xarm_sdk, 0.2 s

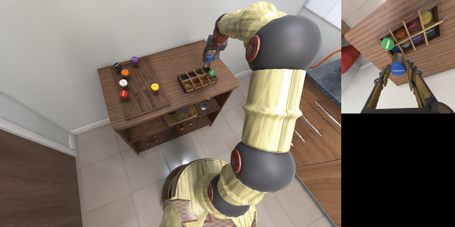R 752 -57 918, 38 -3 -92, 9 100 1, 44. Camera 43 189 1536, 47 -1 -88, -2 -100 0
arm.set_servo_cartesian([751.5, -56.7, 917.7, 179.4, 22.4, 174.7])
arm.set_gripper_position(280)

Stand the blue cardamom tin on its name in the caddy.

arm.set_servo_cartesian([751.4, -65.4, 896.6, 179.6, 22.4, 174.8])
arm.set_gripper_position(236)
